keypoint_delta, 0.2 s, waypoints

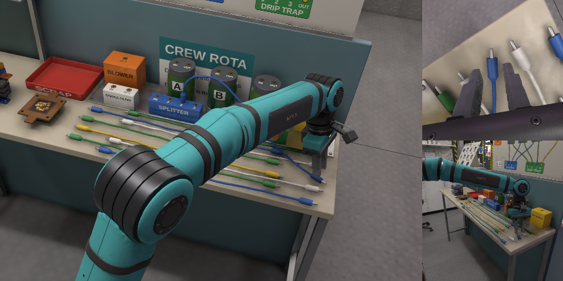R 343 810 820, 19 97 -13, -56 0 -83, 26. Camera 860, 5 67 74, 100 -7 0

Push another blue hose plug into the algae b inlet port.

R498500501500499501500499501
